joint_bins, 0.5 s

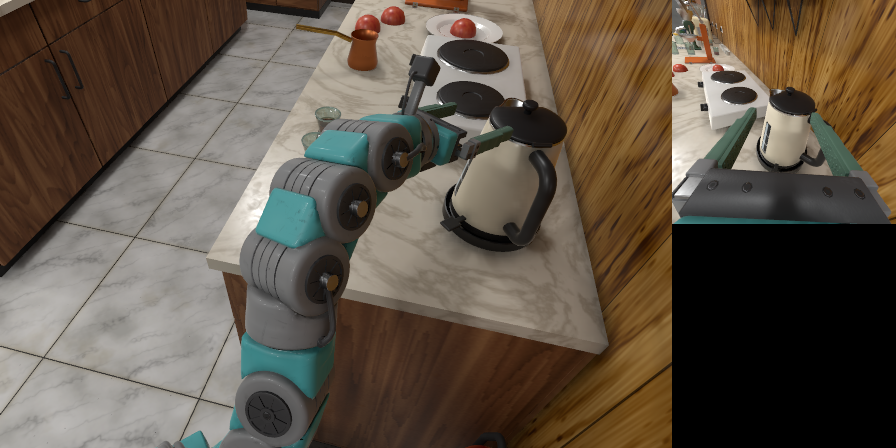R joints -10 -12 20 13 -118 26 -161, 69 -601 1157, 18 -96 -22, -98 -20 6, 80. Torso joints 214. Camera -269 -149 1489, 57 -38 -72, -52 -85 4

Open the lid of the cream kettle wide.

112 142 127 107 128 118 107 255 128
